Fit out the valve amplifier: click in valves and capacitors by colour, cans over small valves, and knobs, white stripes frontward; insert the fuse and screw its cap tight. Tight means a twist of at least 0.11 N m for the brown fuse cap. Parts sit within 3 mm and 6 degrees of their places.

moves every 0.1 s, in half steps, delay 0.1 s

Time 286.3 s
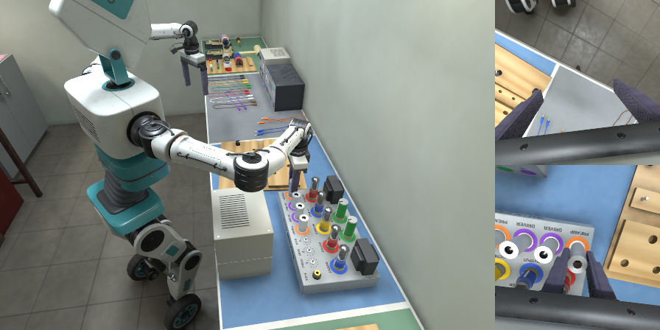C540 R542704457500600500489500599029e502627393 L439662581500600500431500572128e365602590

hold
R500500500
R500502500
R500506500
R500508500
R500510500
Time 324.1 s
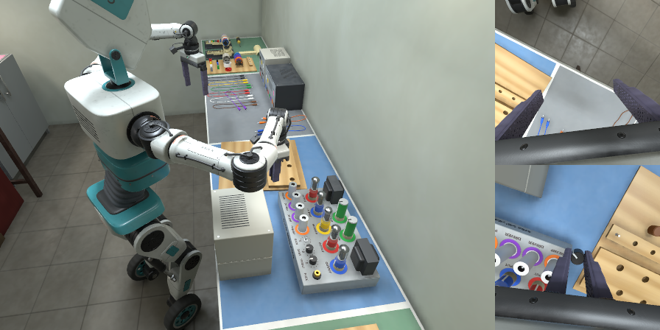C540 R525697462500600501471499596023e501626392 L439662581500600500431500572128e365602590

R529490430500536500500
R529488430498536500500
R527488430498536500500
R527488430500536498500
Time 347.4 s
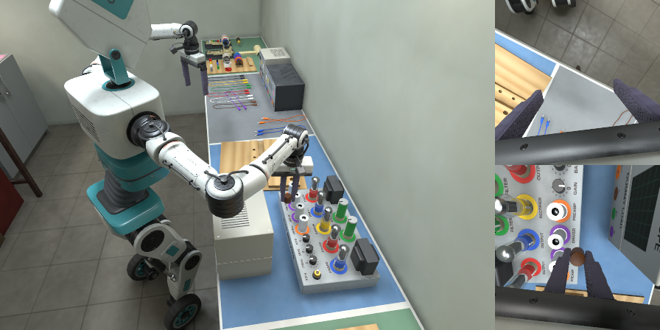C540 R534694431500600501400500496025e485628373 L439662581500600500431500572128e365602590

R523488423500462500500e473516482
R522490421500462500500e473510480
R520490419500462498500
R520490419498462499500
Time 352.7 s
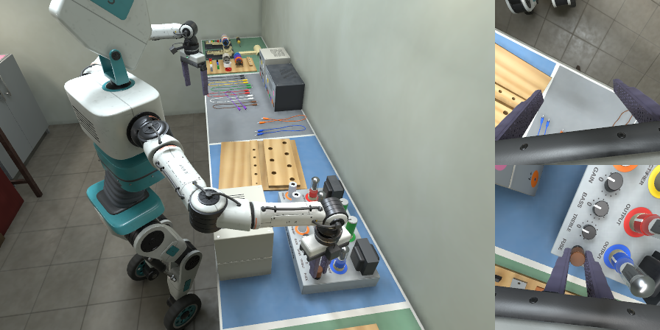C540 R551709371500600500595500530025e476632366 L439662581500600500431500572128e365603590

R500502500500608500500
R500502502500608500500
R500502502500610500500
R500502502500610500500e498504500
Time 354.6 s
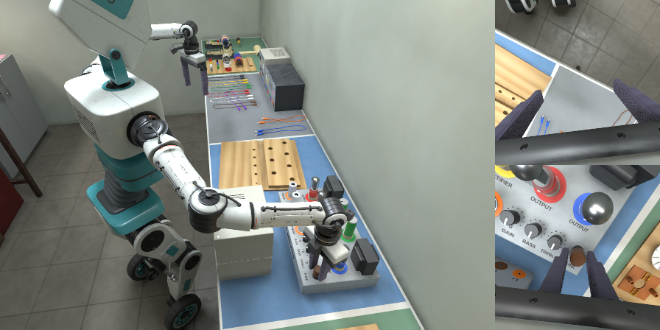C540 R551710371500600499555500416033e476632367 L439662581500600500431500572128e365602590

R500500500500398500500e496506499
R500498500500398500500
R500500500500396500500
R500500500500396500500
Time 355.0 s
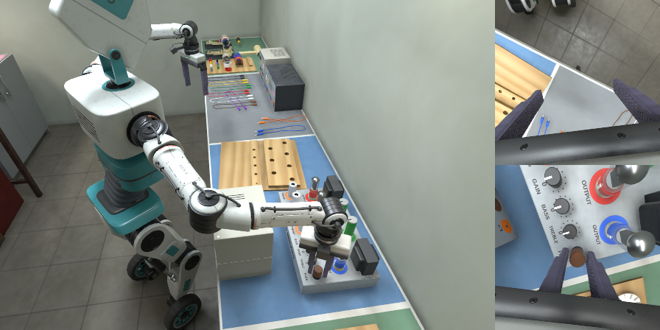C540 R551710371500600500598499478033e476633366 L439662581500600500431500572128e365602590

R500500500500396500500
R500500500500396500500e498506500
R500500500500398500500
R500500500500398500500
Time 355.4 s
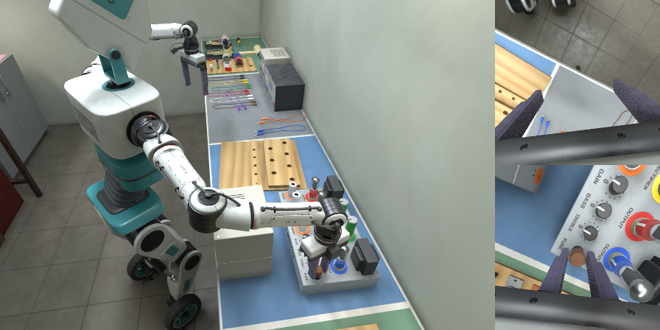C540 R551710371501600500584499554033e476633366 L439662581500600500431500572128e365602590

R500500500500396500500
R500500500500396500500
R500500500498398500500
R500500500498398500500e498502500
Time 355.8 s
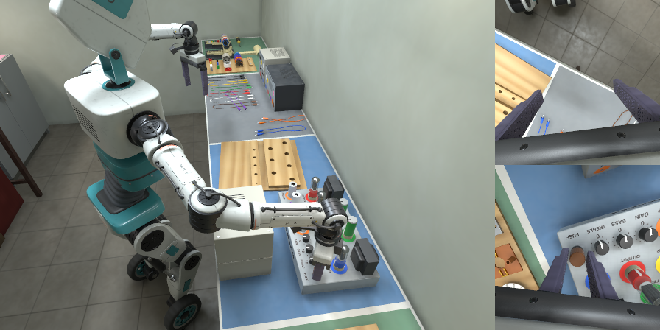C540 R551710371500600501523499597033e476632366 L439662581500600500431500572128e365602590

R500500500500396500500
R498500500500396500500
R500500500500396500500
R500500500500396500500e498502500
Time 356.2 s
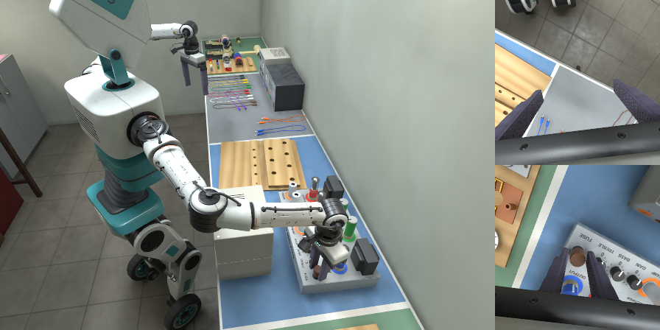C540 R551710371500600500448500585033e476632366 L439662581500600500431500572128e365602590

R500500500500396500500
R500500500500398500500
R500500500500398500500
R500500500500396498500e498506499
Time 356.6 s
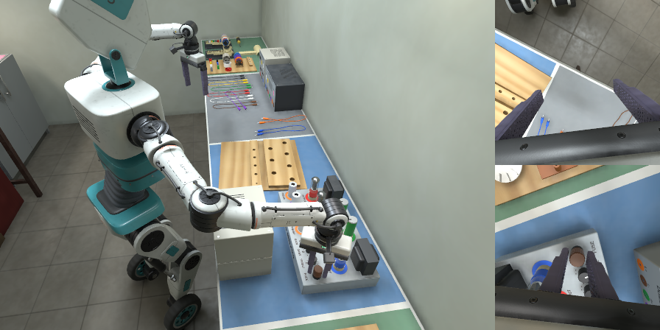C540 R551710371499600501403499524033e477632367 L439662581500600500431500572128e365602590

R500500500500396498500
R500500500500398500500
R500500500500398500500
R500500500500396500500
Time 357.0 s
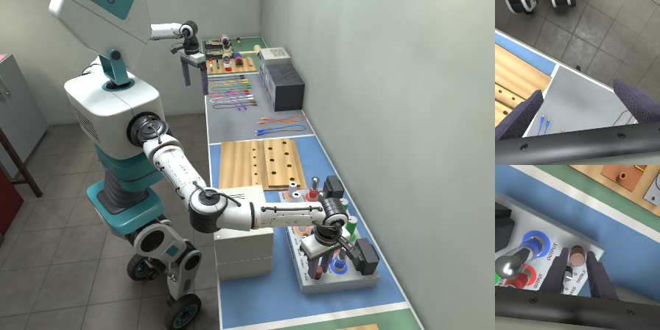C540 R551710371499600500414500449033e477632367 L439662581500600500431500572128e365602590

R500500500500396500500e498504500
R500500500500396500500
R500500500500420500500
R500500500500462500500
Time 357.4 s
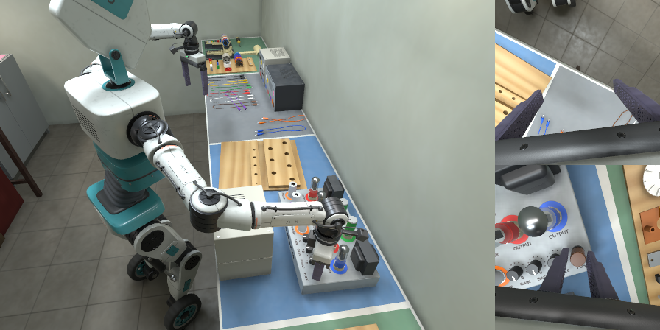C540 R551710371499600500475500403033e477632367 L439662581500600500431500572128e365602590

hold
hold
R500502500500500500467
hold
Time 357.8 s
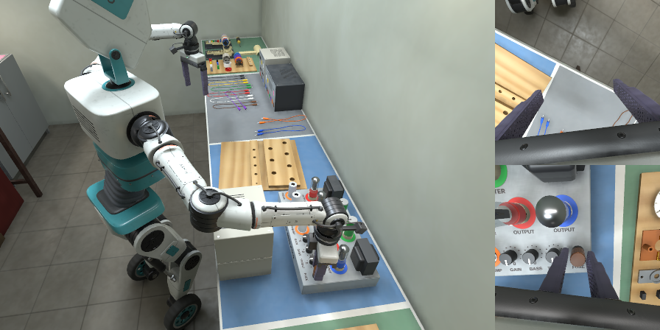C540 R551710371499600500491500400033e477632367 L439662581500600500431500572128e365602590

R500500500
hold
hold
hold
R500500500500524500500
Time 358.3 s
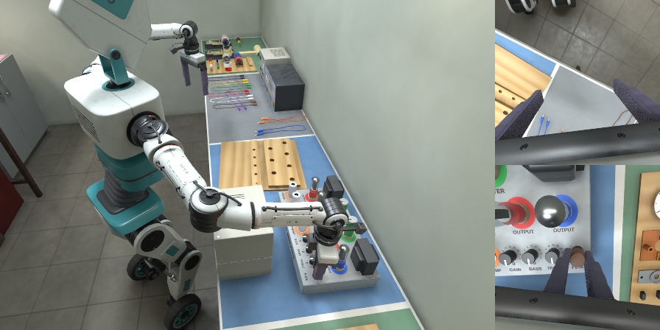C540 R551710371499600500492500400025e477632367 L439662581500600500431500572128e365602590

R500500500500564500500
R500498500500594500500
R500498500500602500500e496504499
R500498500500602500500
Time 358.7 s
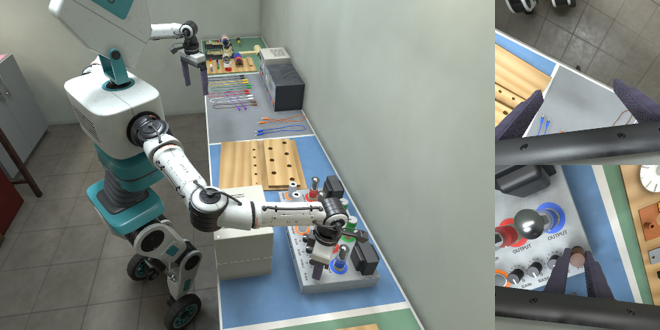C540 R551710371499600500452500412025e477632367 L439662581500600500431500572128e365602590

R500498500500604500500
R500498500500604500500
R500498500500604500500e500502500
R500498500500604500500
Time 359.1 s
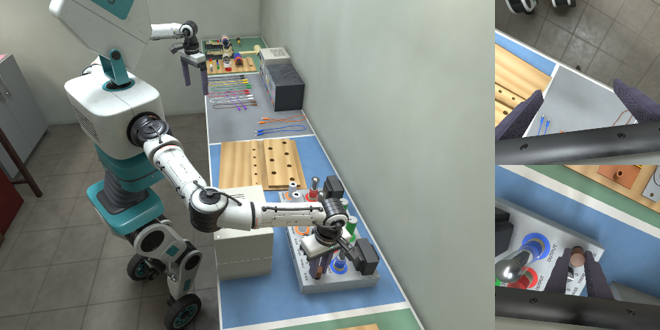C540 R551710371500600500404500471025e477632367 L439662581500600500431500572128e365602590

R500498500500604500500
R500498500500602500500
R500498500500602500500e498508500
R500498500500604500500
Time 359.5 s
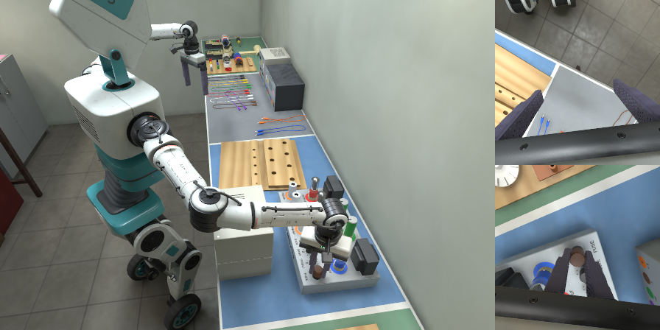C540 R551710371500600500411500546025e477632367 L439662581500600500431500572128e365603590

R500498500500604500500
R500498500500604500500
R500498500500604500500
R500498500500602500500
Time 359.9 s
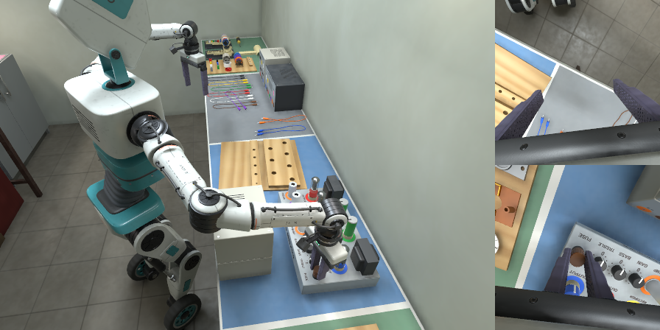C540 R551710371500600500461500592025e476632367 L439662581500600500431500572128e365602590

R500498500500602500500e496502499
R500498500500604500500
R500498500502604500500
R500498500502604500500e496506499
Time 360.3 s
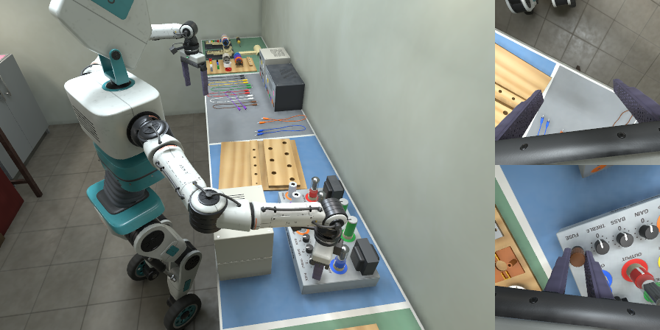C540 R551710371500600500536500593025e476632366 L439662581500600500431500572128e365602590

R500498500500604500500
R500498500500604500500
R500498500502604500500
R500498500500602500500
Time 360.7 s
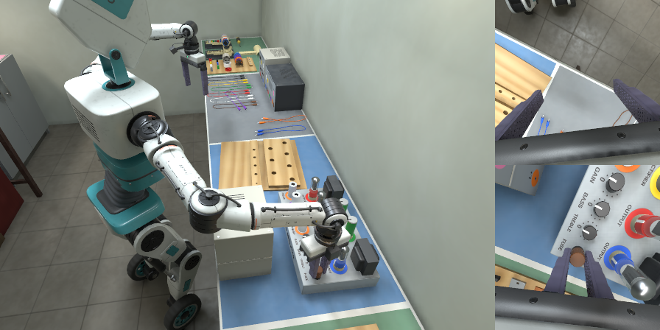C540 R551710371500600500595500531025e476633367 L439662581500600500431500572128e365602590

R500498500500602500500
R500498502501604498500e500504498
R500498500500604500500
R500498500500604500500
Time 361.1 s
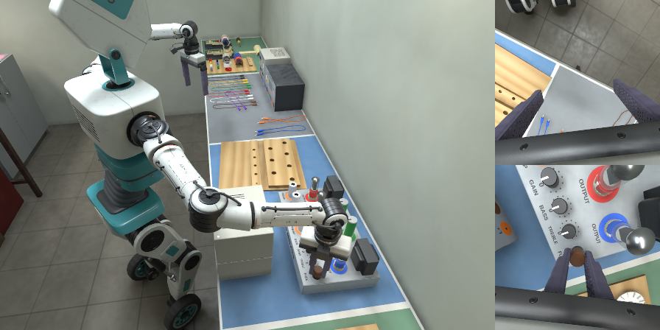C540 R551710371500600499590500456025e476632367 L439662581500600500431500572128e365602590

R500498500500604498500e498504499
R500498500500580500500
R500498500500538500500
hold
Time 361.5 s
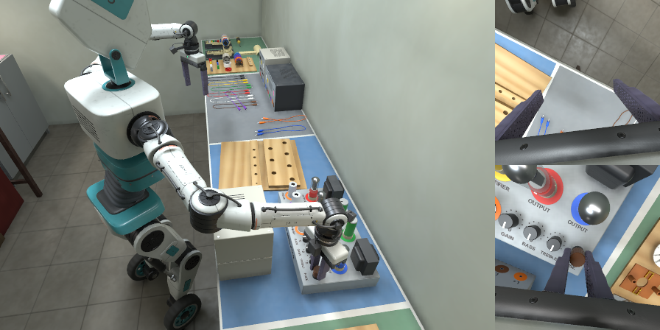C540 R551710371499600500539500408025e477633367 L439662581500600500431500572128e365602590

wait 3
R500498500500500500510
R500498500500500500508
hold
hold
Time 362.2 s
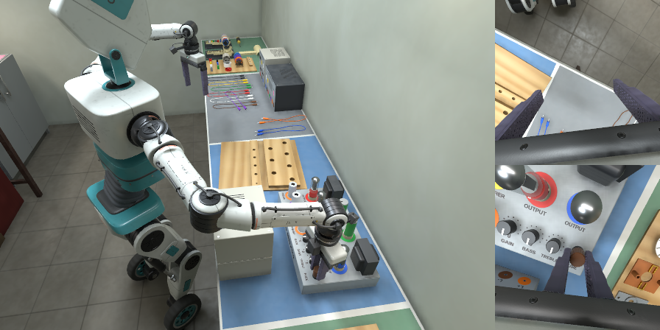C540 R551710371500600500535500406025e477633367 L439662581500600500431500572128e365602590

R500498500
hold
R500500500500478500500
R500500500500436500500
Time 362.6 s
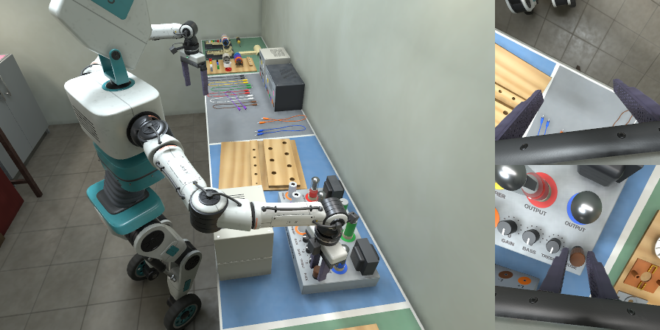C540 R551710371500600500535500406033e477633367 L439662581500600500431500572128e365602590

R500500500500406500500
R500500500500398500500
R500500500500398500500e496506499
R500500502500396500500
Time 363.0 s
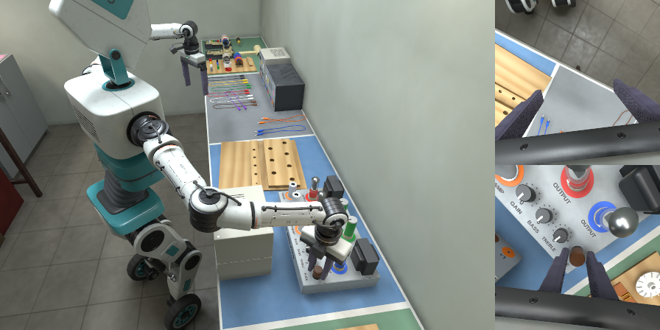C540 R551710371500600499582500443033e477632367 L439662581500600500431500572128e365602590

R500500500500396500500
R500500500500396500500
R500500500500398500500
R500500500500398500500e498506500
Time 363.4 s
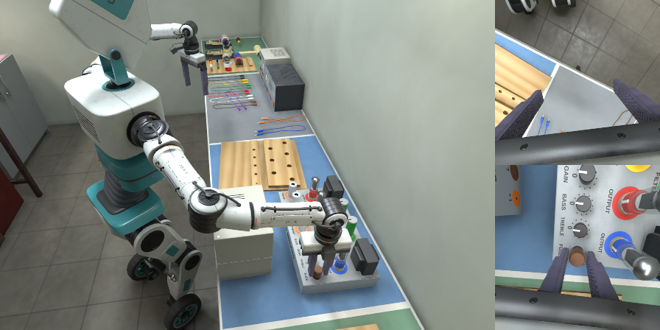C540 R551710371500600500598500517033e476632366 L439662581500600500431500572128e365602590

R500500500500396500500
R500500500500396500500
R500500500500398500500
R500500500500398500500
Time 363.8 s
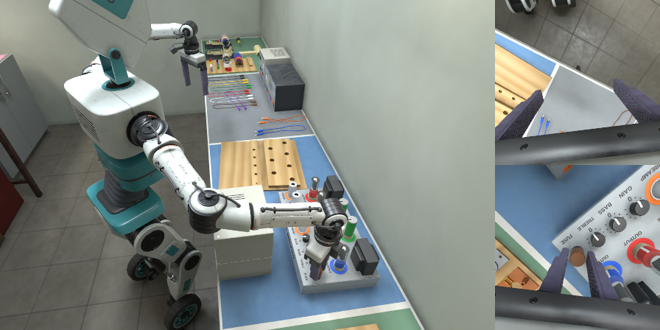C540 R551710371500600500558499581033e476633366 L439662581500600500431500572128e365602590

R500500500500396500500
R500500500500396500500e498502500
R500500500498396500500
R498500500498398500500
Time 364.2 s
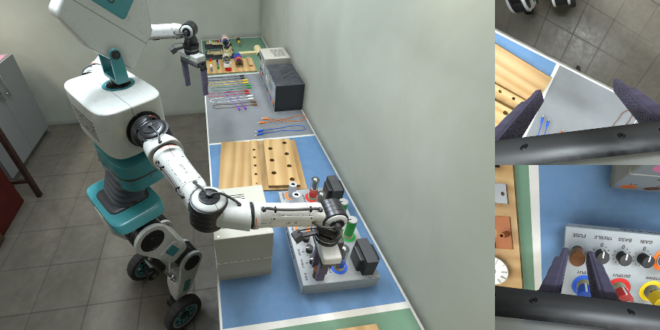C540 R551710371500600501484499599033e477632367 L439662581500600500431500572128e365602590

R498500500500398500500
R500500500500396500500e498508500
R500500500500396500500
R500500500500398500500
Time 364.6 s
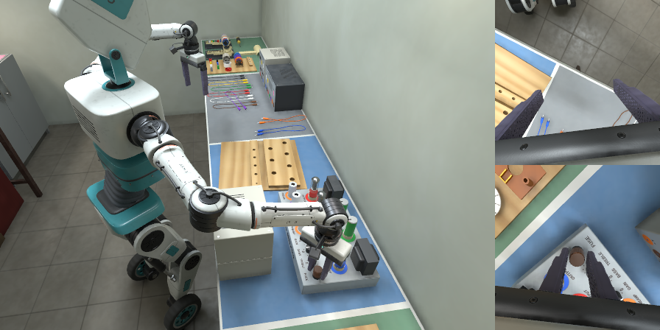C540 R551710371499600500419500559033e477633367 L439662581500600500431500572128e365602590

R502500500500398500500
R502500500500396500500
R500500500500396500500
R498500500500396500500
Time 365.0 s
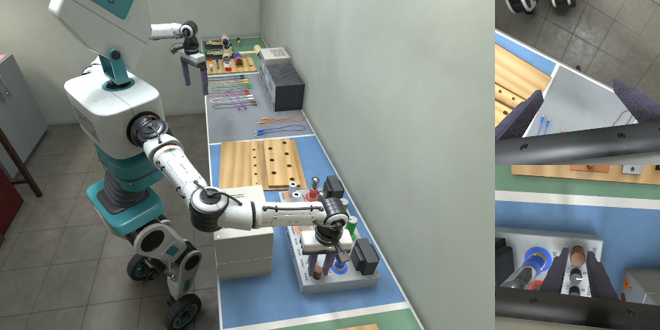C540 R551710371499600500401499486033e477632367 L439662581500600500431500572128e365602590

R500500500500398498500e495506497
R500500500500398500500
R500500500500396500500
R500500500500396500500
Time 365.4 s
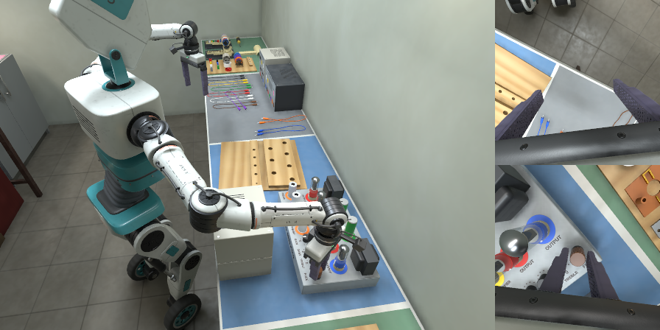C540 R551710371500600499439499421033e477633367 L439662581500600500431500572128e365603590

R500500500500420500500
R500500500500462500500
hold
hold
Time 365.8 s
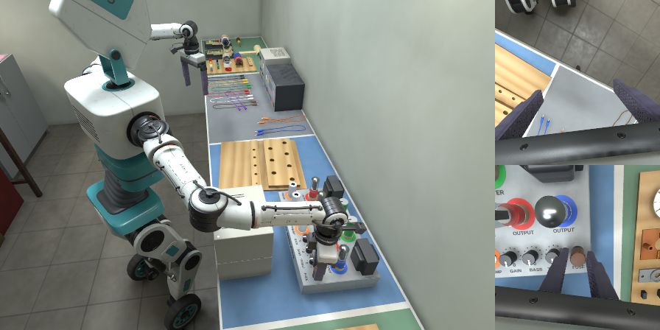C540 R551710371500600499491499400033e477632367 L439662581500600500431500572128e365602590

R500500500500500500467
hold
hold
hold
hold
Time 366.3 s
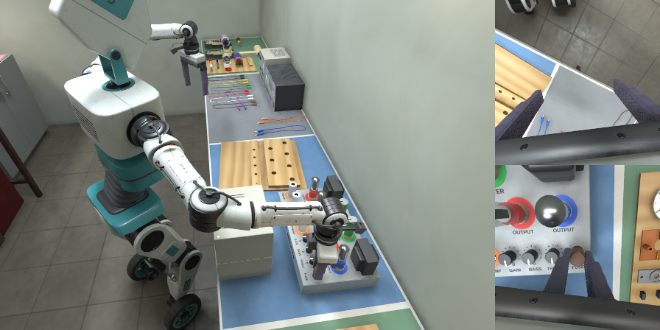C540 R551710371500600499491499400025e477632367 L439662581500600500431500572128e365602590

hold
R500500500500524500500
R500500500502564500500e500506500
R500500500502594500500
R500500500500602500500
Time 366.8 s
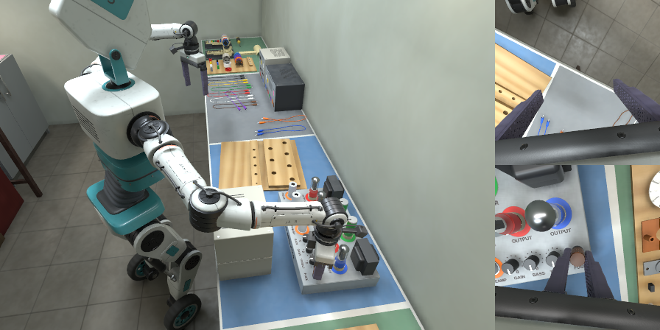C540 R551710371500600500469500405024e477632367 L439662581500600500431500572128e365602590

R500500500500604500500
R500500500502604500500e500504500
R500500500500602500500
R500500500500602500500
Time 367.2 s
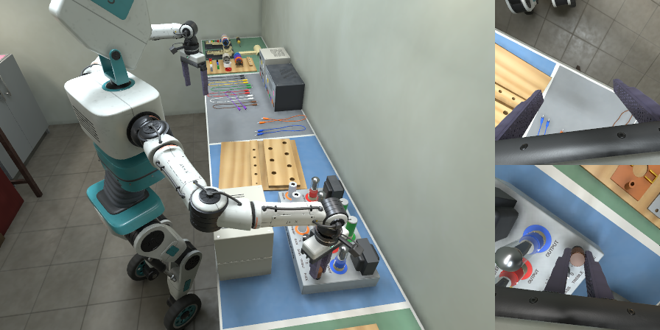C540 R551710371499600500411499454024e477632367 L439662581500600500431500572128e365602590

R500500500502604500500
R500500500500604500500e496502499
R500500500500604500500
R500500500502604500500
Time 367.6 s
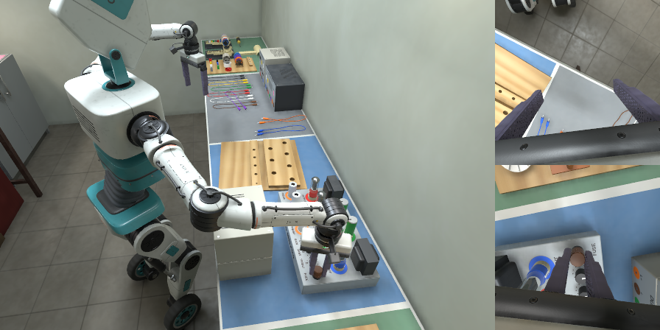C540 R551710371499600500404500529024e477632367 L439662581500600500431500572128e365603590

R500500500500604500500
R500500500500602500500e498508500
R500500500500602500500
R500500500500604500500
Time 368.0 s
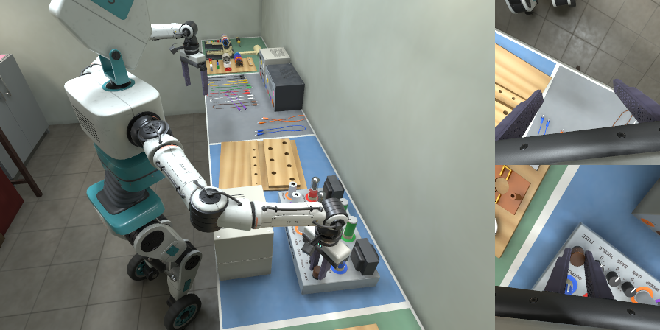C540 R551710371500600500452500588024e477633367 L439662581500600500431500572128e365602590

R500500500500604500500
R500500500500604500500
R500500500500604500500
R500500500500602500500e500506500
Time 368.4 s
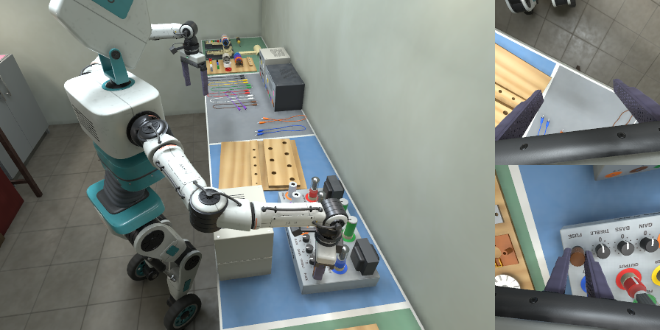C540 R551710371500600500528500596024e477632367 L439662581500600500431500572128e365602590

R500500500500602500500
R500500500500604500500
R500500500500604500500
R500500502500604500500
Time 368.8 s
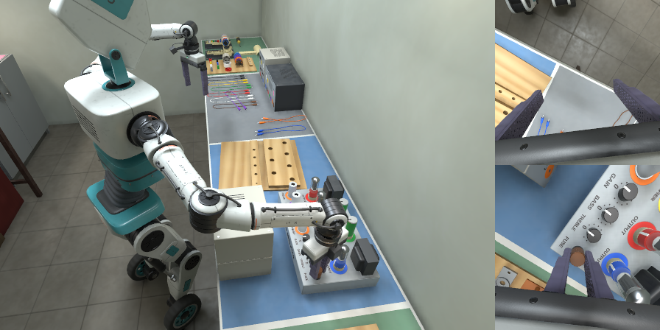C540 R551710371500600500587500549024e477633367 L439662581500600500431500572128e365602590

R500500502500604500500e498506500
R500500502500604498500
R500500500500602500500
R500500500500602500500
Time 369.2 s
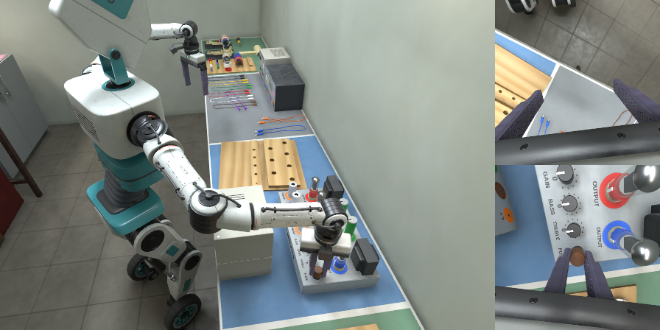C540 R551710371500600500596500473024e476633366 L439662581500600501431500572128e365602590

R500500500500604500500
R500500502500604500500
R500500502500580500500
R500500500500538500500
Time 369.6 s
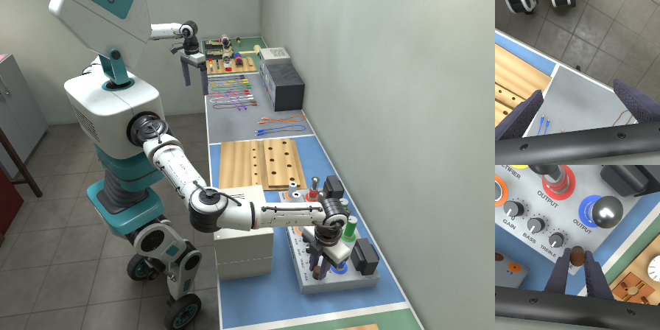C540 R551710371500600500550500413024e477632367 L439662581500600500431500572128e365602590

R500500500500510500500
hold
hold
R500500500500500500510
R500500500500500500508
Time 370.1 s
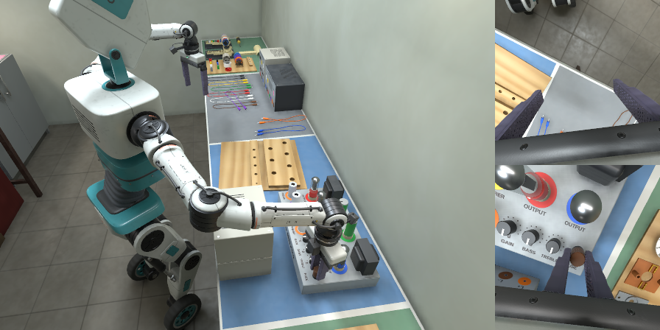C540 R551710371500600500535500406024e477632367 L439662581500600500431500572128e365602590

hold
hold
R500500500500478500500e496506499
R500500500500436500500
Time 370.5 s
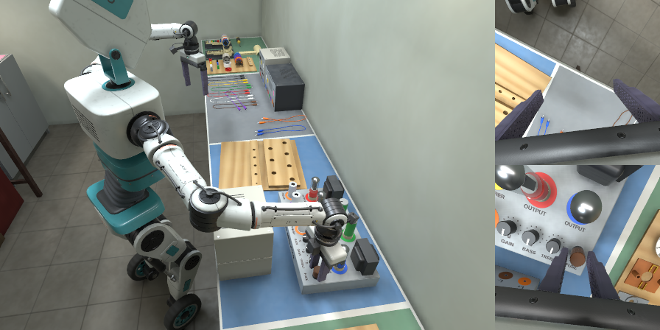C540 R551710371500600500536500407033e477632367 L439662581500600500431500572128e365602590

R500500500500408500500
R500500500500400500500
R500500500500398500500e498506500
R500500500500398500500
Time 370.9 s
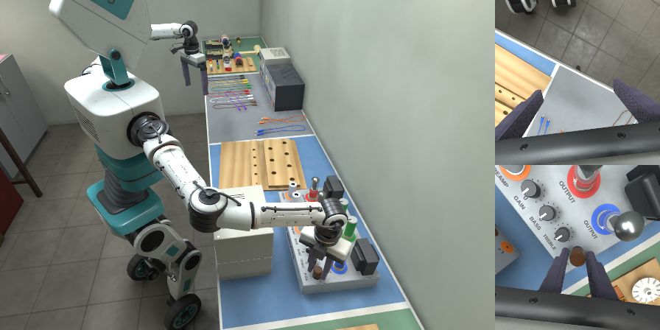C540 R551710371500600500586500450032e477632366 L439662581500600500431500572128e365602590

R500500500500398500500
R500500500500398500500
R500500502500398500500
R500500500500400500500
